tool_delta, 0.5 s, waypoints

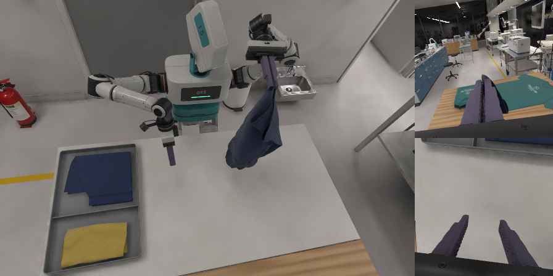R -52 983 549, 15 95 -29, -19 31 93, 61. L 267 545 583, 10 17 -98, -100 0 -10, 5. Base. Camera 1194, 9 83 56, 99 -11 0

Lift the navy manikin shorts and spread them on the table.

R500500500 L513502497502503499499 B500500500
